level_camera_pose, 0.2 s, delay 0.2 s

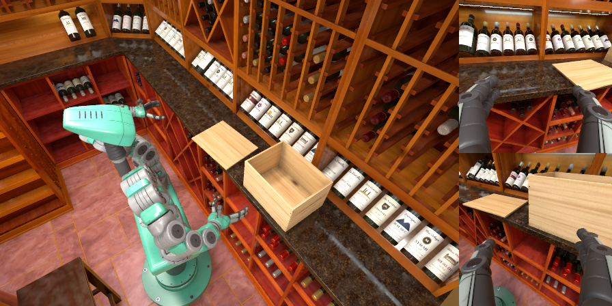R 6 1038 629, 42 35 84, 91 -9 -41, 126, tips 0 -75 146, 12 74 147, -12 74 147. L -419 1032 1290, 90 24 38, 38 2 -92, 118, tips 0 68 146, 12 -67 147, -12 -67 147. Camera 2206, 0 74 67, 100 0 0
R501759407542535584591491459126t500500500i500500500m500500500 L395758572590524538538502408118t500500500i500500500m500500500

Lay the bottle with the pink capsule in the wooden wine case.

L413752579587536534537499407089t500487500i500518500m500518500
